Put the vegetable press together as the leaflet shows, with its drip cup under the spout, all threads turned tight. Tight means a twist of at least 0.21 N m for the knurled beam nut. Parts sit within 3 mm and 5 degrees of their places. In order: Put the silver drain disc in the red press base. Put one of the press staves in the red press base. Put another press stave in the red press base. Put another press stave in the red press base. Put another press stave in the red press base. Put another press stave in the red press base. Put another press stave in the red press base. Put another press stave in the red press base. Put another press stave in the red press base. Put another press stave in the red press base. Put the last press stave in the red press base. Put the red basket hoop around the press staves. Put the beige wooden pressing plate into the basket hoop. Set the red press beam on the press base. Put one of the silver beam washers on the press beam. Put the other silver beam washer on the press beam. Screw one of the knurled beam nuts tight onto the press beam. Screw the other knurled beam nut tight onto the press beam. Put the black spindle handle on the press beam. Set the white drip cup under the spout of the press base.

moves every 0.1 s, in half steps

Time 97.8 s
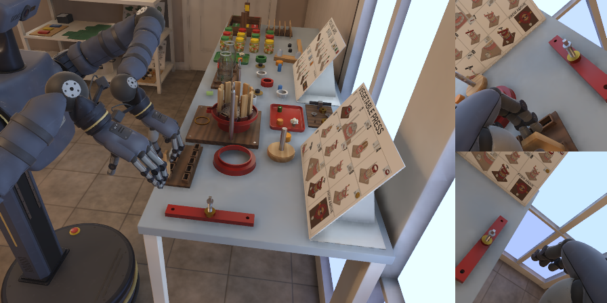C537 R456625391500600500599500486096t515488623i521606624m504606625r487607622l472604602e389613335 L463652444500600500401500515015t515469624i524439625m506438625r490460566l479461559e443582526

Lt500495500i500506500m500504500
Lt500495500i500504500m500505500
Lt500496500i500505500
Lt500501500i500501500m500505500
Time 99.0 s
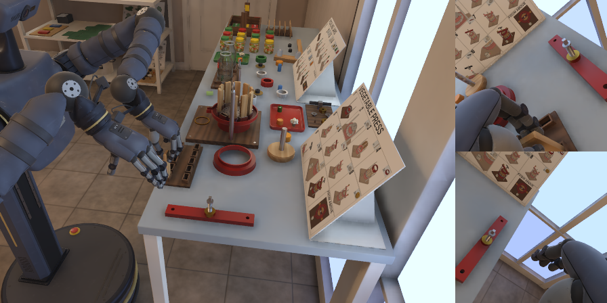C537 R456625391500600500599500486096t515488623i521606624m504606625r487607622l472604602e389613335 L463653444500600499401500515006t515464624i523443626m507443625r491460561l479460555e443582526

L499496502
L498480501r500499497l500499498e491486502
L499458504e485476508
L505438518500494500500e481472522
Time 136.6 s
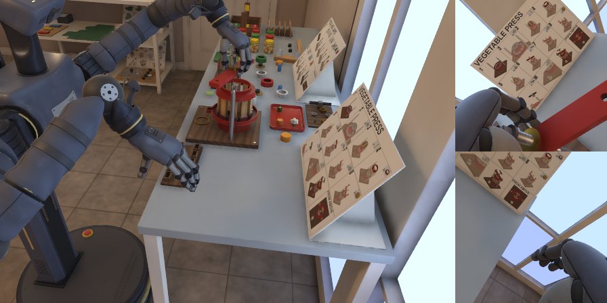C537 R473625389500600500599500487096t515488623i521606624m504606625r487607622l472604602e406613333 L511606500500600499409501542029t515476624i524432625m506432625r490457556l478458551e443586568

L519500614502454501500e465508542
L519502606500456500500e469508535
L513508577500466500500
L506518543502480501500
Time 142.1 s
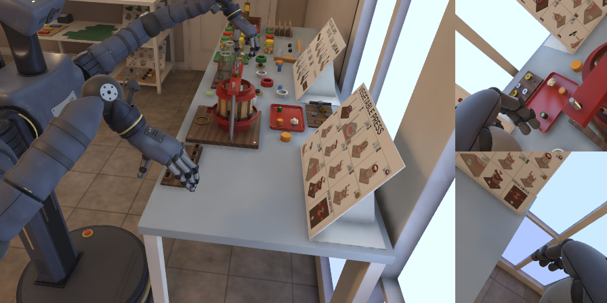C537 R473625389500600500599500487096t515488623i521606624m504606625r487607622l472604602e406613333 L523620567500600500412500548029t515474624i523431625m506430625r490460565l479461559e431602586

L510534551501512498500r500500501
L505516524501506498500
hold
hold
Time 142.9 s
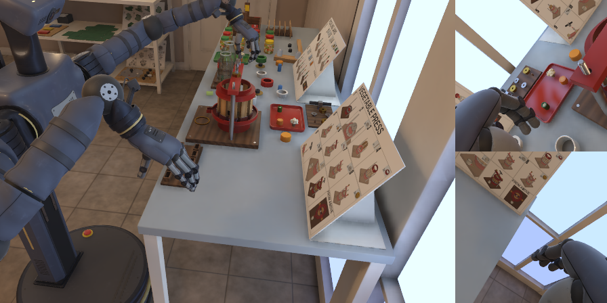C537 R473625389500600500599500487096t515488623i521606624m504606625r487607622l472604602e406613333 L525625574500600500415500553033t515477624i524429625m507429625r490460566l479461559e432604586

B500500514
B500500529
R501500504 L497500503 B500500543
L496502505 B500500555
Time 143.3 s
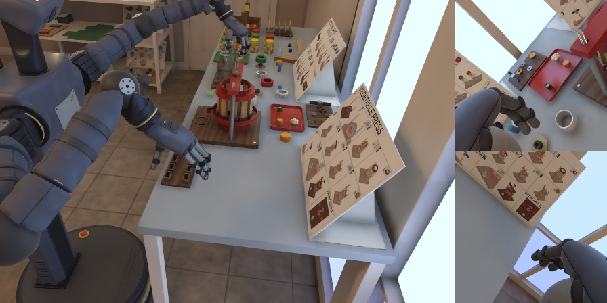C537 R480626400500600500600500497096t515488623i521606624m504606625r487607622l472604602e417613337 L513625589500600500410500544033t515477624i524429625m507429625r490460566l479461559e422604591

L496500505 B500500564
B500500570
R500498500 B500500572
B500500570
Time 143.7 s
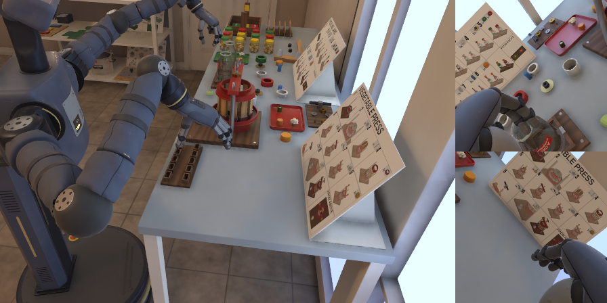C537 R491625427500600500598500518096t515488623i521606624m504606625r487607622l472604602e442613351 L483625619500600500403500524033t515477624i524429625m507429625r490460566l479461559e394604601

L500500500 B500500565
B500500557
B500500547
L501498496 B500500534
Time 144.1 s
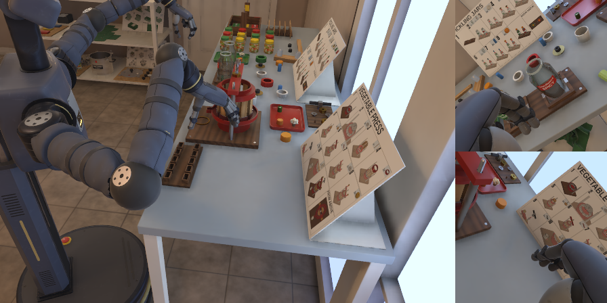C537 R495625449500600500594500534096t515488623i521606624m504606625r487607622l472604602e462613367 L456625637501600500400501508033t515477624i524429625m507429625r490460566l479461559e370604604

L503498497 B500500518
R499502496 B503500505
R500502494 L506500495 B512500500
R503502497 B525500499
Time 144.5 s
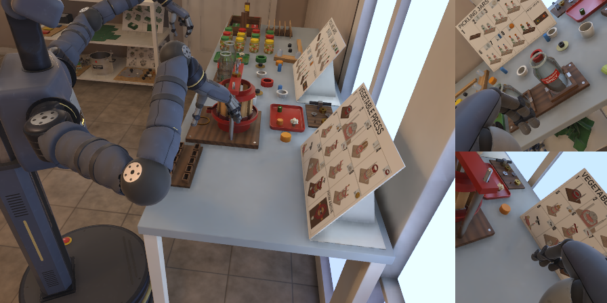C537 R498625452501600500593499536096t515488623i521606624m504606625r487607622l472604602e466613371 L456624639501600500400501506033t515477624i524429625m507429625r490460566l479461559e368604605

B538500499
B549500500
L505504504 B556500500
B559500500
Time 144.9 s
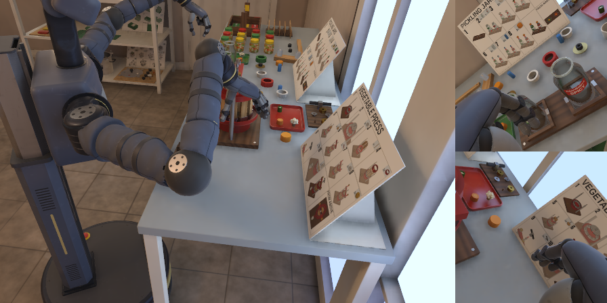C537 R520626460500600500593500536096t515488623i521606624m504606625r487607622l472604602e485613378 L477625647500600500400500506033t515477624i524429625m507429625r490460566l479461559e386604613

B559500500
B555500500
B548500500
B537500500
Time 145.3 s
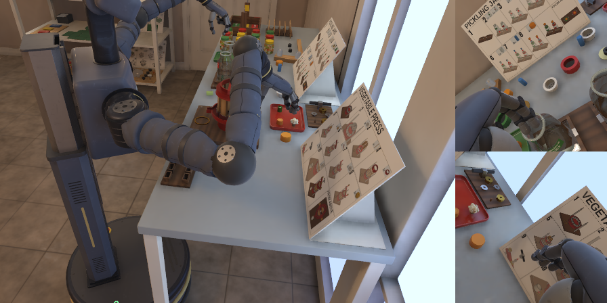C537 R542626469500600500593500536096t515488623i521606624m504606625r487607622l472604602e508613387 L499626656500600500400500506033t515477624i524429625m507429625r490460566l479461559e409604621

B525500500
B511500500
B502500495
B499500485
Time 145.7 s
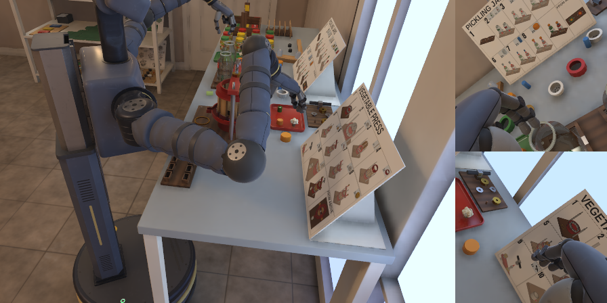C537 R545625469500600500594500535096t515488623i521606624m504606625r487607622l472604602e513613389 L504625656500600500400500507033t515477624i524429625m507429625r490460566l479461559e416604624

B499500472
L505500497 B500500461
R503502497 L507500496 B500500451
L503498497500502500500 B500500442
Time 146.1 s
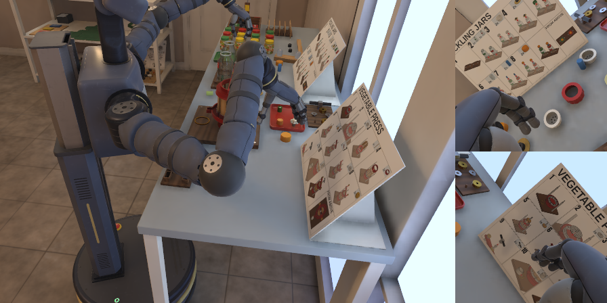C537 R542626452500600500597500523096t515488623i521606624m504606625r487607622l472604602e502613378 L526625643500600500402500520033t515477624i524429625m507429625r490460566l479461559e431604622

L499498498 B500500435
R499498498 B500500429
R501500498 L502500499 B500500425
B500500423
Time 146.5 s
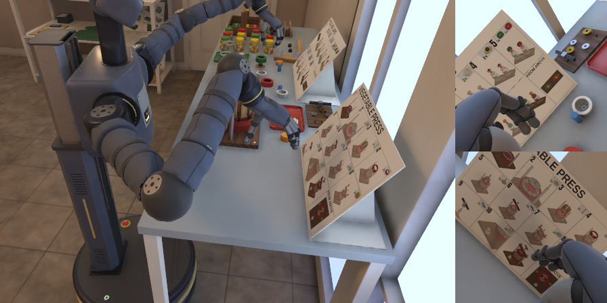C537 R531625424500600500600500501096t515488623i521606624m504606625r487607622l472604602e477613361 L558625614500600500409501541033t515477624i524429625m507429625r490460566l479461559e460604615

R499500498 B500500423
B500500425
B500500428
R499500502 B500500434
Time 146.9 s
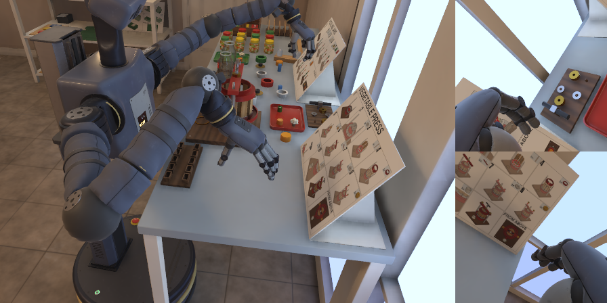C537 R514625398500600500598500478096t515488623i521606624m504606625r487607622l472604602e447613349 L583625577500600500421500561033t515477624i524429625m507429625r490460566l479461559e489604600

B500500441
L498500501 B500500449
B500500458
R501498502 L499500504 B500500469
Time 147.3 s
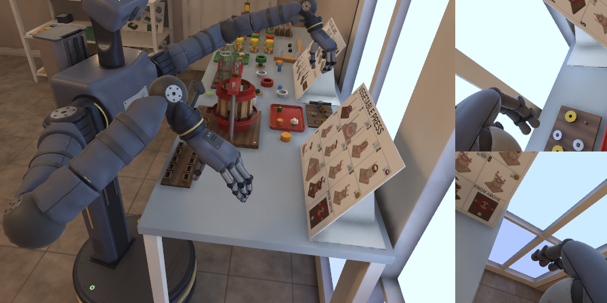C537 R500626384500600500593500464096t515488623i521606624m504606625r487607622l472604602e425613345 L595625551500600500430500572033t515477624i524429625m507429625r490460566l479461559e506604586

B500500481
R501500502 L499500504
R501500502 L498500506
hold
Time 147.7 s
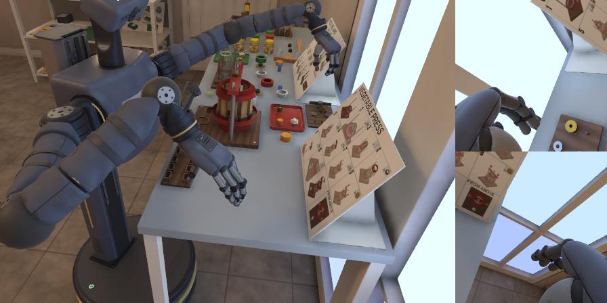C537 R499625382500600500593500462096t515488623i521606624m504606625r487607622l472604602e420613345 L596625548500600500432500573033t515477624i524429625m507429625r490460566l479461559e509604583

hold
hold
L502522494
L502546492
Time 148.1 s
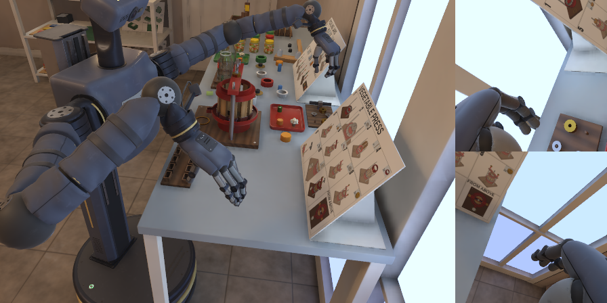C537 R499625382500600500593500462096t515488623i521606624m504606625r487607622l472604602e420613345 L596628547500600500432500573033t515477624i524429625m507429625r490460566l479461559e509605584

L502568494502502501500
L501582496
L501590498
L500588500
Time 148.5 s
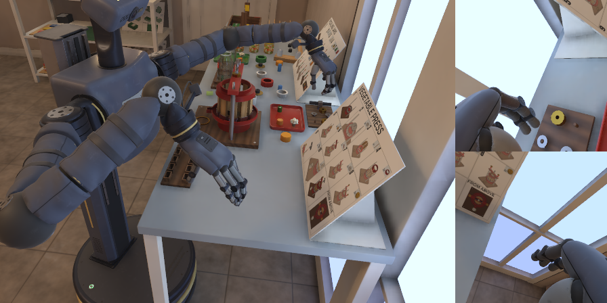C537 R499625382500600500593500462096t515488623i521606624m504606625r487607622l472604602e421613345 L596646546500600501433500574033t515477624i524429625m507429625r490460566l479461559e508611587

L500588500e495522511
L498586499e495520509
L500572500e496518505
L500556500
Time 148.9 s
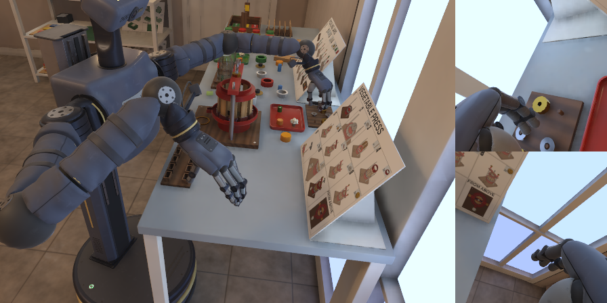C537 R499626382500600500593500462096t515488623i521606624m504606625r487607622l472604602e420613345 L596664546500600500432500574033t515477624i524429625m507429625r490460566l479461559e507616589

L498530499
hold
hold
hold
hold
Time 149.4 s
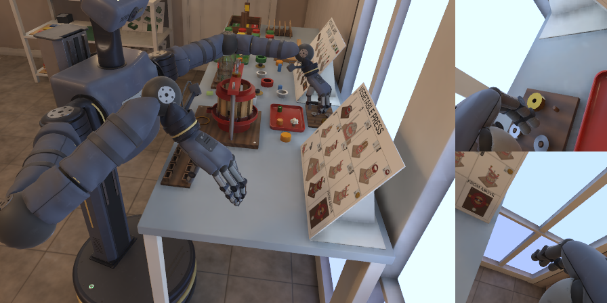C537 R499625382500600500593500462096t515488623i521606624m504606625r487607622l472604602e421613345 L596666546500600500432500574033t515477624i524429625m507429625r490460566l479461559e506617589

hold
L502500501
hold
L502500499
hold
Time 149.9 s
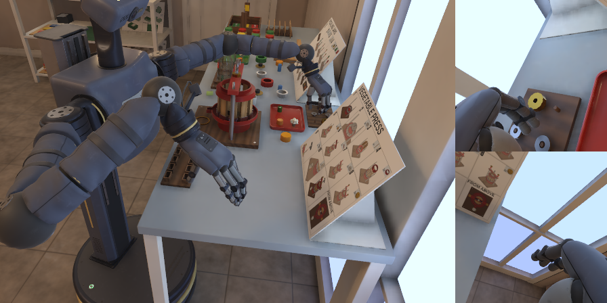C537 R499625382500600500593500462096t515488623i521606624m504606625r487607622l472604602e421613345 L597666546500600500432500574033t515477624i524429625m507429625r490460566l479461559e507617589

hold
hold
L498508499
L496518501498500501500
L498520501
